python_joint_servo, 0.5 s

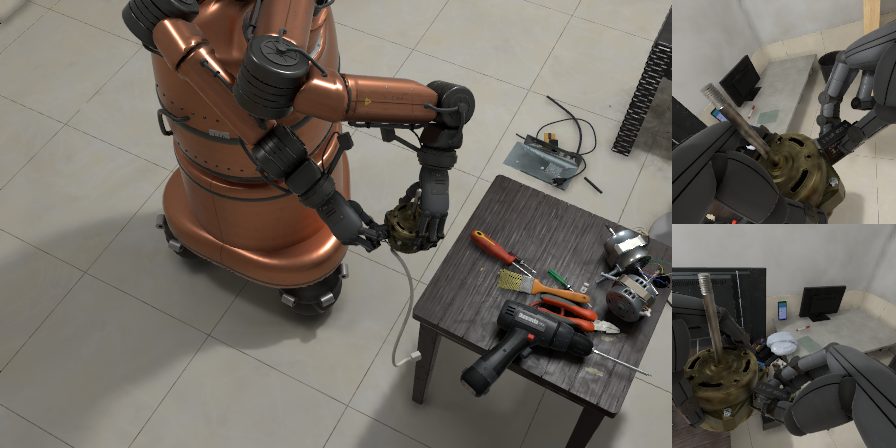R joints -41 90 27 55 -19 16 23, 320 472 331, -50 41 -76, 70 71 -7, 8, tips 13 30 104, 21 50 106, 5 51 105, -9 36 47. L joints 11 72 -91 124 -58 -92 90, 279 512 322, 26 -33 -91, -71 -70 5, 68, tips 13 0 105, 17 -80 106, 3 -80 105, -11 -80 102. Torso joints 8. Camera 1039 821 1460, -50 -30 -81, -48 88 -2
right.servo_j([-0.712, 1.577, 0.479, 0.963, -0.327, 0.272, 0.394])
right.gripper.move(0.008)
right.move_thumb(0.013, 0.030, 0.104)
right.move_index(0.021, 0.050, 0.106)
right.move_middle(0.005, 0.051, 0.105)
right.move_ring(-0.009, 0.036, 0.047)
left.servo_j([0.188, 1.254, -1.593, 2.156, -1.009, -1.602, 1.568])
left.gripper.move(0.068)
left.move_thumb(0.013, 0.000, 0.105)
left.move_index(0.017, -0.080, 0.106)
left.move_middle(0.003, -0.080, 0.105)
left.move_ring(-0.011, -0.080, 0.102)
torso.move(0.008)

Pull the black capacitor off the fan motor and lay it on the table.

right.servo_j([-0.714, 1.554, 0.484, 0.971, -0.321, 0.286, 0.400])
right.gripper.move(0.000)
right.move_thumb(0.020, 0.072, 0.073)
right.move_index(0.015, 0.024, 0.092)
right.move_middle(0.004, 0.027, 0.090)
left.servo_j([0.203, 1.264, -1.558, 2.152, -0.980, -1.587, 1.546])
left.gripper.move(0.053)
left.move_thumb(0.015, -0.054, 0.092)
left.move_index(0.017, -0.054, 0.106)
left.move_middle(0.003, -0.062, 0.104)
left.move_ring(-0.011, -0.070, 0.102)
